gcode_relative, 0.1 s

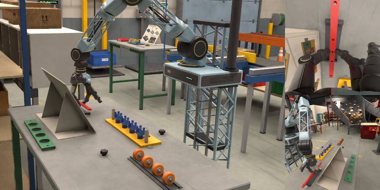R 656 -239 61, 1 0 -100, -100 -5 -1, 12, tips 0 -19 175, 30 112 167, 0 16 178, -30 108 170. Base. Camera 1297 1668 645, -47 -85 -26, -88 47 3

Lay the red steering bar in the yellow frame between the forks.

G91 G1 X-7.3 Y20.6 Z9.5 A0.0 B0.0 C0.0 S0.1
M100 (index) 0.0 -2.0 1.6
